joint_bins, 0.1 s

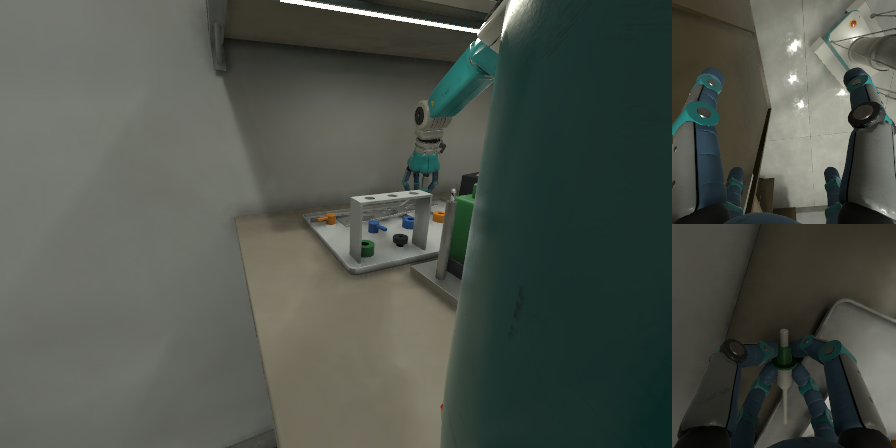R joints 62 94 -113 46 -44 46 12, 307 -854 32, 13 -26 -96, -49 82 -29, 19, tips 0 -15 122, 16 0 123, 0 17 122, -16 0 122. L joints 85 96 -58 114 -66 103 -48, 358 398 277, 0 0 -100, 0 -100 0, 126, tips 0 73 123, 73 0 123, 0 -73 123, -73 0 123. Torso joints 476. Base. Head -60 20. Camera 123 -80 219, 47 -81 -35, -86 -51 0

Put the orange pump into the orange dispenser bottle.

130 129 128 130 126 129 129 8 128 128 128 128 128 128 128 128 128 128 128 128 128 128 128 128 128 128 128 255 128 128 128 128 128 128 128 128 128 128 128 128 128 128 128 128 128 128
